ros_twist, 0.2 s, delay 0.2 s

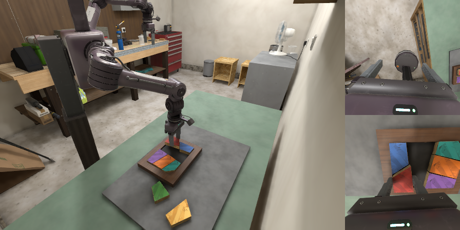R 272 -524 70, 0 -1 -100, -91 -42 0, 54. L 495 130 434, 0 0 -100, 0 -100 0, 110. Base. Camera -109 -1083 638, 47 71 -53, 83 -55 -1

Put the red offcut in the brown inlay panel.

right_twist: {linear: {x: 0.003, y: -0.002, z: -0.022}, angular: {x: 0.00, y: 0.00, z: 0.00}}
right_gripper: {position: 0.047}
left_twist: {linear: {x: 0.000, y: 0.000, z: 0.000}, angular: {x: 0.00, y: 0.00, z: 0.00}}
left_gripper: {position: 0.110}
cmd_vel: {linear: {x: 0.000, y: 0.000}, angular: {z: 0.00}}
